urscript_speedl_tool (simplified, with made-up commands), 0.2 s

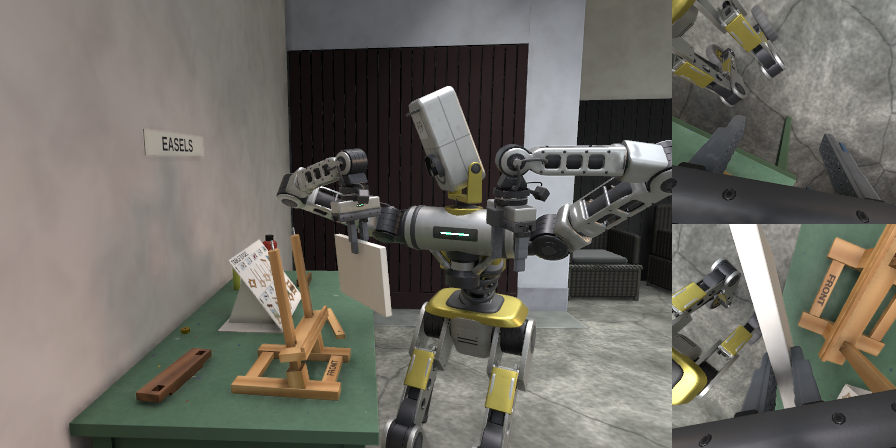R 55 214 1067, 9 100 1, -90 9 -42, 16. L 361 213 921, 2 99 10, 17 9 -98, 78. Base. Camera 1198, 0 14 99, 100 1 0

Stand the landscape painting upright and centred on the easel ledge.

right: speedl(in_tool([0.000, 0.000, 0.000, 0.00, 0.00, 0.00]), a=5)
right: rq_move(254)
left: speedl(in_tool([0.000, 0.000, 0.000, 0.00, 0.00, 0.00]), a=5)
left: rq_move(74)
set_base([0.000, 0.000, -0.01])
